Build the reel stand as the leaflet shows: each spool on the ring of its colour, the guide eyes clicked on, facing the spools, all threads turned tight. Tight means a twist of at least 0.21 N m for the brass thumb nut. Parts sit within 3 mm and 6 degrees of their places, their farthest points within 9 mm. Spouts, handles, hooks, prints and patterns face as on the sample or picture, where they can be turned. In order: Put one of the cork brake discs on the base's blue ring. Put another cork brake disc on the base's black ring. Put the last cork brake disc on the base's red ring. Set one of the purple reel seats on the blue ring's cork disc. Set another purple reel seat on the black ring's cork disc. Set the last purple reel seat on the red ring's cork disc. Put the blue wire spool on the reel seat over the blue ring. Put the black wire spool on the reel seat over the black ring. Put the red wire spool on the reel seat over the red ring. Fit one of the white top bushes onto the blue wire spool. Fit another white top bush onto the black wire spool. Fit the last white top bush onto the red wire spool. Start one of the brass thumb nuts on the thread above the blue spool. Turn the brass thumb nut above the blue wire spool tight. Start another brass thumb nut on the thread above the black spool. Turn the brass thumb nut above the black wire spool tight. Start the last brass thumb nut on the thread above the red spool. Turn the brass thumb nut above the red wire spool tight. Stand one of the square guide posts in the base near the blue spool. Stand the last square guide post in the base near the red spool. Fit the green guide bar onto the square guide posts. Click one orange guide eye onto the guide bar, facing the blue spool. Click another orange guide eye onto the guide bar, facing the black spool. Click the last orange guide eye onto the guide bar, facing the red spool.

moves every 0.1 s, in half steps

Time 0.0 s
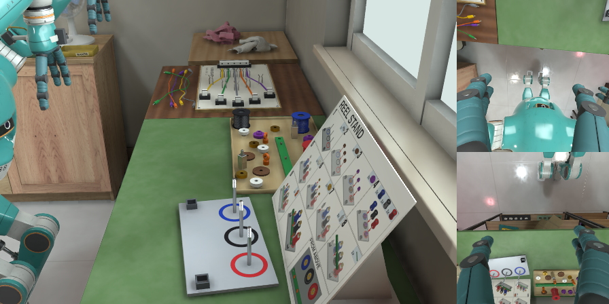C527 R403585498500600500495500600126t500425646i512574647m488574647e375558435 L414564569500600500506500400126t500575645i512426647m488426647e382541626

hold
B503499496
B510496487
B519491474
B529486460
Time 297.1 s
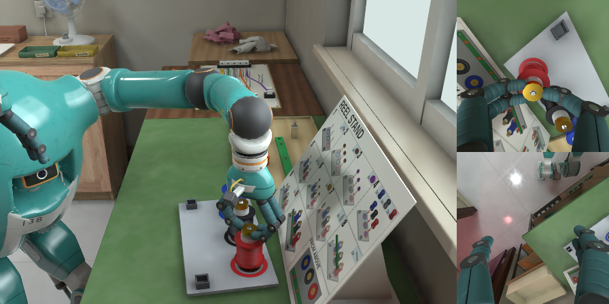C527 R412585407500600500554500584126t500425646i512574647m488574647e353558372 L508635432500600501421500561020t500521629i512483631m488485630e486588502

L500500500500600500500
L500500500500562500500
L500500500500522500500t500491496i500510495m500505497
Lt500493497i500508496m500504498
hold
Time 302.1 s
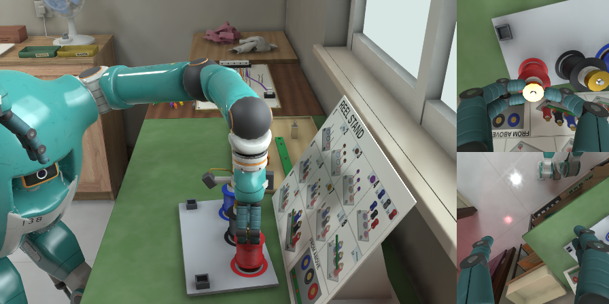C527 R412585407500600500554500584126t500425646i512574647m488574647e352558372 L508635431500600500509500600025t500524630i512482631m488483631e485583502

L501500502500534500500t500493497i500505497m500504497
L499500503500564500500t500489495i500509496m500507496
L498500501500592500500t500490495i500510496m500508496
L500500500500604500500t500490496i500510496m500509496
L500498500502606499500
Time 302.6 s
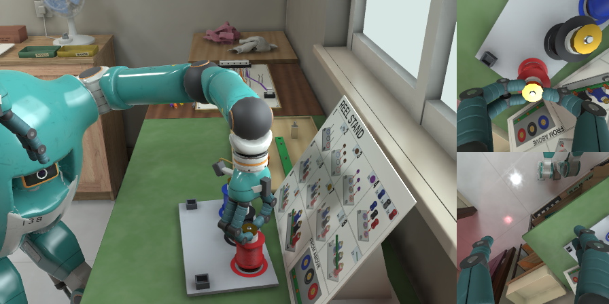C527 R412585407500600500554500584126t500425646i512574647m488574647e352558372 L508635431500600500575500566020t500520628i512482630m488484630e486584502

L499498503502608499500
L499500503500608500500
L501500502500606500500
L501500502500606500500
L501500502500608500500
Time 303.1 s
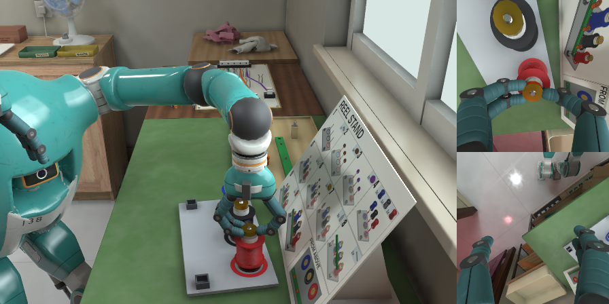C527 R412585407500600500554500584126t500425646i512574647m488574647e352558372 L508635431500600501598500482020t500521629i512483630m488484630e486585502

L502500503500608500500
L502500503500606500500
L502500503500606500500
L504500502500606500500
L504500502500606500500
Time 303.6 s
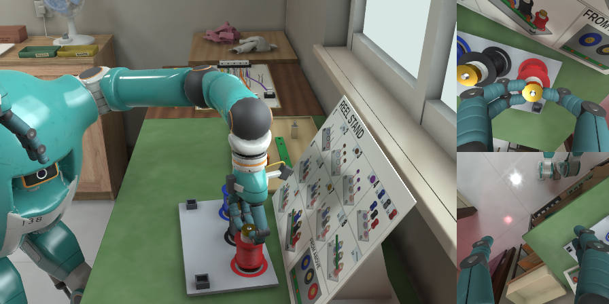C527 R412585407500600500554500584126t500425646i512574647m488574647e352558372 L508635431499600501527501404020t500521629i512483630m488484630e486587502

L503500501499606498500
L503500501499606498500
L503500501500606500500
L503500501500606500500
L503500501500606500500
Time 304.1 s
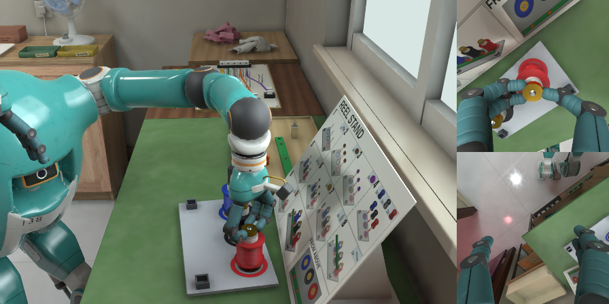C527 R412585407500600500554500584126t500425646i512574647m488574647e353558372 L508635432500600501434500425020t500521629i512483630m488484630e486588502

L503500501500606500500
L504500500500606500500
L502500499500606500500
L502500499500606500500
L502500499500608500500
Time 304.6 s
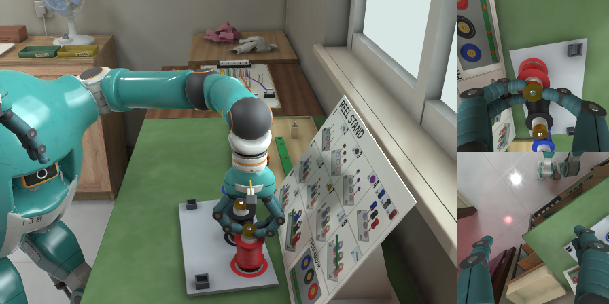C527 R412585407500600500554500584126t500425646i512574647m488574647e353558372 L508635432500600501401500515020t500521629i512483630m488484630e486588502

L502500499500606500500
L502500499500606500500
L502500499500606500500
L500500500500600500500
L500500500500562500500
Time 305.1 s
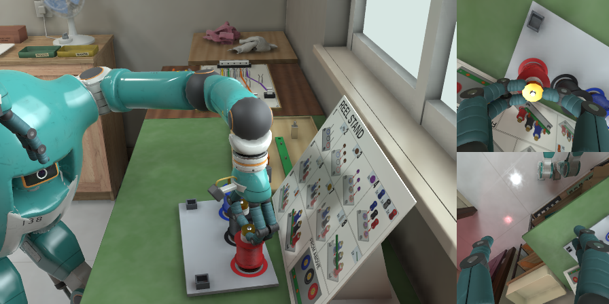C527 R412585407500600500554500584126t500425646i512574647m488574647e352558372 L508635432500600500454500589020t500521629i512483630m488484630e487589502

L500500500500524500500t500491496i500508497m500506498
Lt500493497i500507498m500505499
Li500507497
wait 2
L500500500500496500500t500496499i500504499m500503499
L500500500500490500500t500500499i500501500m500501500
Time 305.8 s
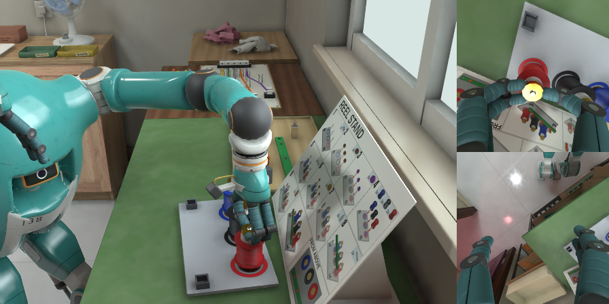C527 R412585407500600500554500584126t500425646i512574647m488574647e352558372 L508635432500600500457500590021t500521629i512483631m488484631e487589502

L500500500500470500500t500501500i500499500m500499500e500490500
L500502500500448500500t500503500i500497500m500497500
L500502500500422500500t500503500i500496500m500496500
L500500500500402500500t500506501i500492500m500491500
L500500500500392500500t500505500i500494500
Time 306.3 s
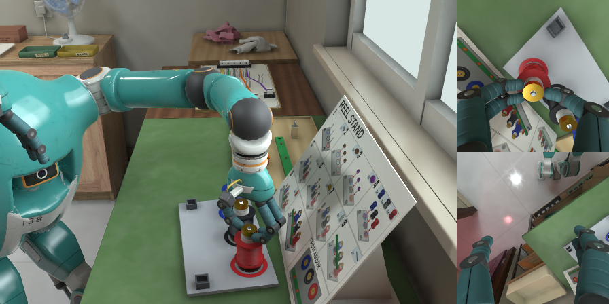C527 R412585407500600500554500584126t500425646i512574647m488574647e352558372 L508635432500600501415500552029t500525629i512478631m488479631e486588502

L500498500500390500500t500502500m500495500
L500500500498392501500
L499500498498392501500t500499500m500500499
L500500500500392500500t500499500
L500498500500392500500
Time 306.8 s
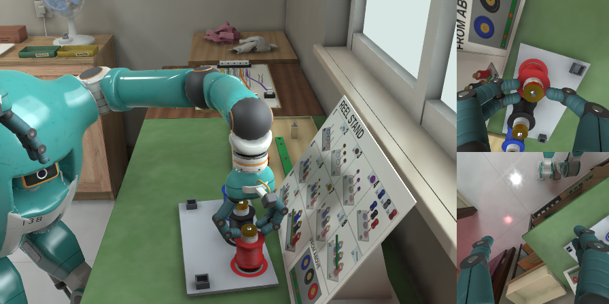C527 R412585407500600500554500584126t500425646i512574647m488574647e352558372 L508635432500600500407500464036t500527629i512474631m488475631e486587502

L500500500500390500500
L500500500500390500500
L500500500500390500500
L500500500500392500500
L500500500500392500500
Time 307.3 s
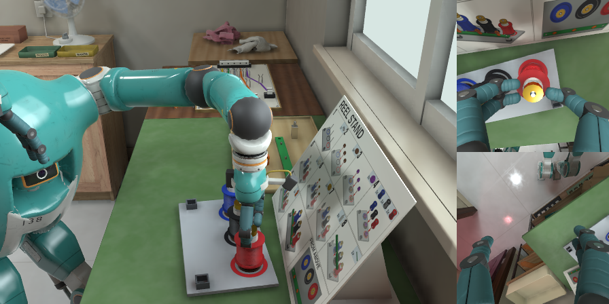C527 R412585407500600500554500584126t500425646i512574647m488574647e352558372 L508635432500600500493500400035t500527629i512474631m488475630e486587502

L500500500500392500500
L500500500500392500500
L500500500500392500500
L500500500500392500500
L500500500500392500500
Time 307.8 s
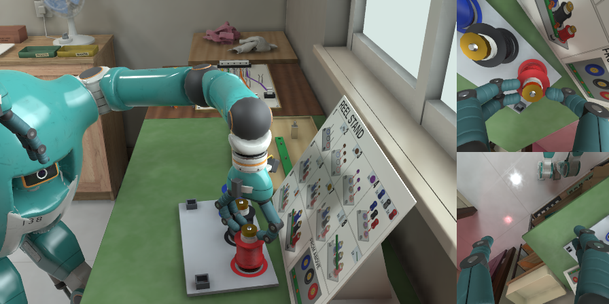C527 R412585407500600500554500584126t500425646i512574647m488574647e352558372 L508635432500600501575500434035t500527629i512474631m488475630e486586502

L500500500498392501500e499490503
L500500500498392501500
L500500500500390500500
L500500500500390500500
L500500500500392500500
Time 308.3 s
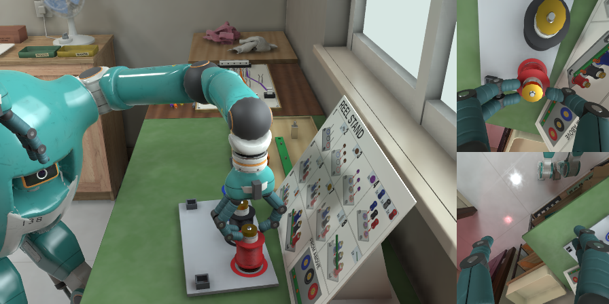C527 R412585407500600500554500584126t500425646i512574647m488574647e353558372 L508635432500600500592500539035t500527629i512474631m488475630e486584502

L500500500500392500500
L500500500500392500500
L500500500500398500500
L500500500500438500500
L500500500500478500500
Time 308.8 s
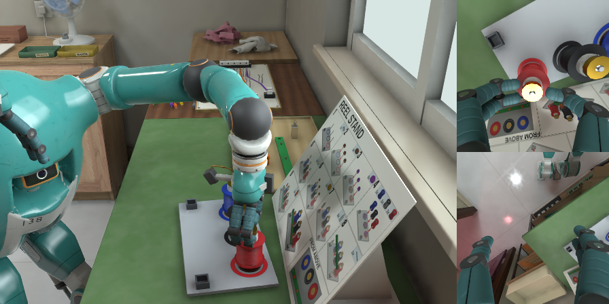C527 R412585407500600500554500584126t500425646i512574647m488574647e353558372 L508635432500600501528499596035t500527629i512474631m488475630e485583502

hold
hold
L500500500498502501500t500496500i500505499m500504500
L500500500498504501500t500495500i500506499m500505500
L500500500500506500500
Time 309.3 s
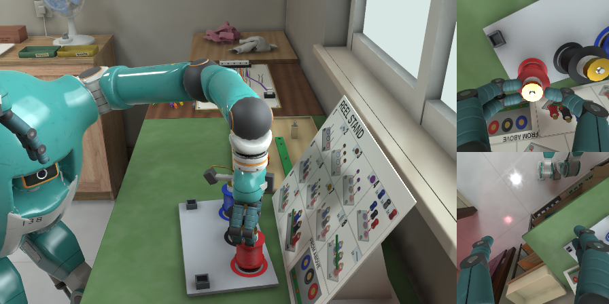C527 R412585407500600500554500584126t500425646i512574647m488574647e353558372 L508635432500600500528500596030t500524629i512477631m488477630e486583502

L500500500500506500500t500497500i500505500m500505500
L500500500500506500500t500498500i500505500m500505500
L500500500500508500500t500502500i500505500
L500500500500520500500t500501500i500501500m500500501
L500502500500536500500t500494496i500505497m500504497
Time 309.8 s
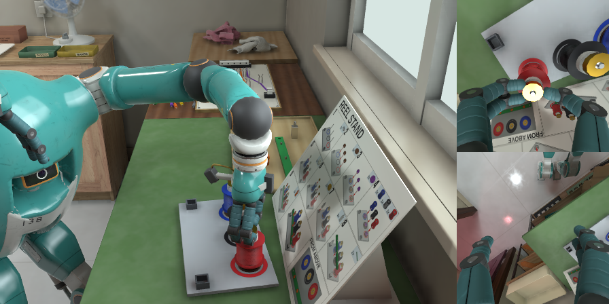C527 R412585407500600500554500584126t500425646i512574647m488574647e353558372 L508635431500600500535500594024t500523630i512482631m488482631e486583502

L501502502502562499500t500486493i500511494m500510495
L501500502502586499500t500481489i500516491m500515492
L500498500500598500500t500484491i500515492m500514493
L500498500500600500500t500483491i500517492m500515493
L498498501500600500500i500516492
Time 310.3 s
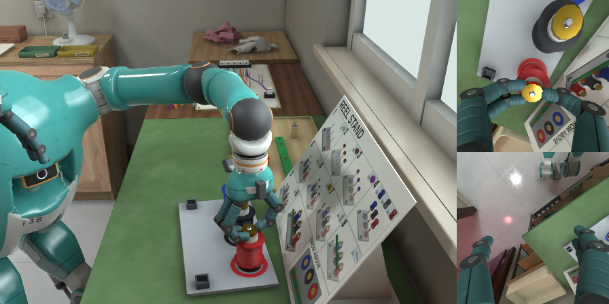C527 R412585407500600500554500584126t500425646i512574647m488574647e353558372 L508635431500600501592500540019t500519628i512483630m488484629e486585502

L499498503500600500500
L501500502500602500500t500483490
L501500502500600500500
L501500502500602500500
L501500502500602500500
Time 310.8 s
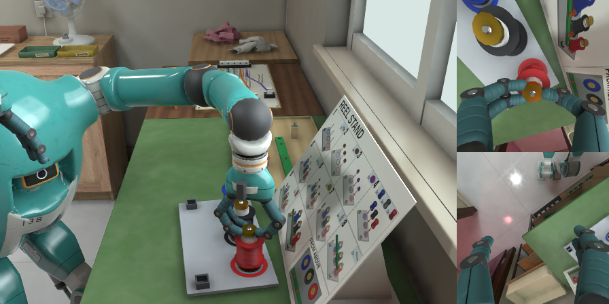C527 R412585407500600500554500584126t500425646i512574647m488574647e353558372 L508635431500600500585501448019t500520629i512483630m488484630e486586502

L501500502500600500500
L501500502499600498500
L502500503499600498500
L502500503500600500500
L503500501502600499500
